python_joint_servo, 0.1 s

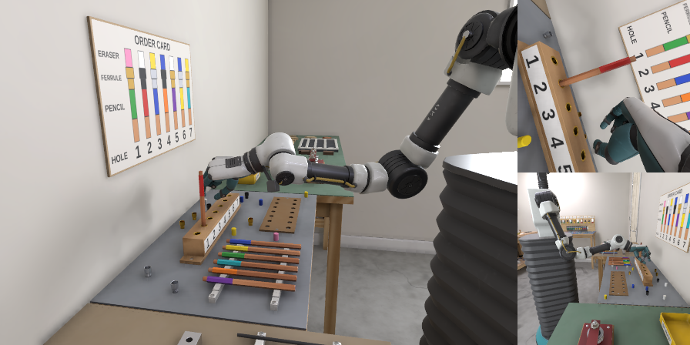R joints 11 20 90 -10 -42 -2, 565 -438 969, 36 -51 -78, 93 13 34, 11, tips 15 29 124, 15 66 126, 7 43 74, -10 40 66, -22 39 59. Torso joints 439. Base. Camera 612 414 1254, -20 -95 -26, -98 21 -1
arm.servo_j([0.197, 0.357, 1.571, -0.170, -0.726, -0.042])
arm.gripper.move(0.011)
arm.move_thumb(0.015, 0.029, 0.124)
arm.move_index(0.015, 0.066, 0.126)
arm.move_middle(0.007, 0.043, 0.074)
arm.move_ring(-0.010, 0.040, 0.066)
arm.move_little(-0.022, 0.039, 0.059)
torso.move(0.439)
base.move(0.000, 0.000, 0.000)

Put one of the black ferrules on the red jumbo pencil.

arm.servo_j([0.257, 0.368, 1.510, -0.193, -0.807, 0.099])
arm.move_thumb(0.015, 0.028, 0.124)
arm.move_index(0.015, 0.065, 0.126)
arm.move_middle(0.007, 0.044, 0.073)
arm.move_ring(-0.010, 0.041, 0.066)
arm.move_little(-0.021, 0.039, 0.059)
